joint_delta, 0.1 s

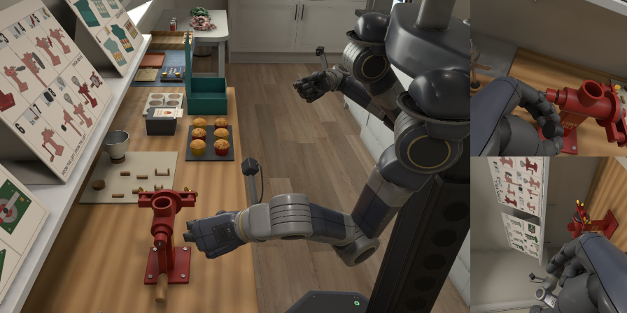R joints -8 -40 70 126 138 -94 55, 219 -217 385, 7 87 48, 90 15 -41, 29, tips 15 16 124, 15 77 125, 7 43 74, -10 40 66, -21 39 60. L joints -17 17 49 116 32 -94 24, 479 210 220, 24 -75 -62, -90 -41 14, 14, tips 15 -32 124, 24 -61 125, 6 -62 125, -10 -43 56, -22 -42 51. Torso joints 608. Base. Camera 408 818 781, 1 -84 -54, -100 -3 2

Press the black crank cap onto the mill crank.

R500500500500500500500499t500499500i500500500m500500499r500500499l500500500 L570566529344570471465486t503475490i498513495m499511496r500500499l501501500 B500500500
